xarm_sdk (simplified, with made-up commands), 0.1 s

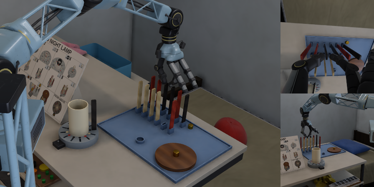R 821 -473 176, -6 -5 -100, -70 -71 8, 14, tips 0 -20 176, 30 125 157, 0 18 178, -30 124 157. Base. Camera -799 -397 1053, 86 2 -51, 5 -100 5
arm.set_servo_cartesian([821.1, -472.7, 176.5, 175.2, 0.5, -44.3])
arm.set_gripper_position(78)
arm.move_thumb(0.0, -19.6, 175.7)
arm.move_index(30.3, 124.7, 156.9)
arm.move_middle(0.0, 17.7, 178.0)
arm.move_ring(-30.3, 124.4, 157.1)
base.move(0.0, 0.0, 0.0)

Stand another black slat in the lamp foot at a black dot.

arm.set_servo_cartesian([820.1, -472.0, 171.2, 174.5, 0.4, -44.3])
arm.set_gripper_position(84)
arm.move_thumb(0.0, -19.9, 175.7)
arm.move_index(30.3, 124.4, 157.2)
arm.move_middle(0.0, 17.9, 178.0)
arm.move_ring(-30.3, 124.5, 157.0)
